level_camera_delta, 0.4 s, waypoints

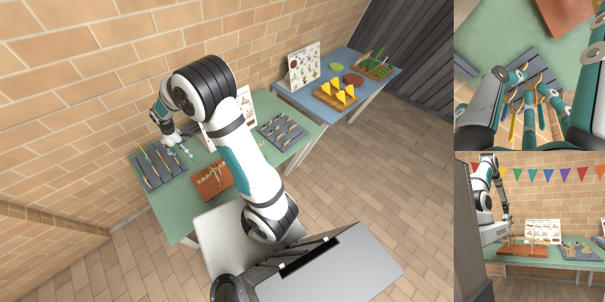R -262 710 491, 0 100 0, -80 0 -60, 24, tips 0 -20 147, 113 -37 129, 12 16 146, -12 16 146, -113 -37 129. Base. Camera 913, 0 83 56, 100 0 0

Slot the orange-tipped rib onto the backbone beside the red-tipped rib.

R404523484500500501501t500500500i500500500m500500500r500501500l499500500 B500500500
